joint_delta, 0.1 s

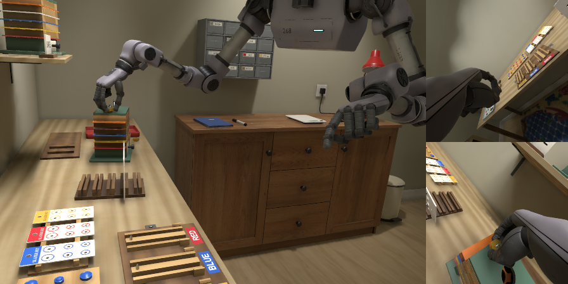R joints 19 25 94 22 -76 6, 569 -429 193, -1 0 -100, 100 -8 -1, 20, tips 17 29 124, 22 63 125, 5 65 125, -12 41 57, -27 39 53. L joints -15 27 124 2 -48 3, 471 388 220, 43 30 -86, -90 26 -36, 0, tips 32 -78 94, 26 -110 121, 5 -40 64, -11 -38 59, -27 -36 54. Torso joints 614. Base. Camera 1122 654 396, -68 -69 -26, -72 69 5

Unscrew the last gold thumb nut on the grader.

R529570449748494210486t499519494i499493498m500491497r500501499l500501498 L501499500499499499500t500500500i500501500m500500501r500500500l500500500 B500500500
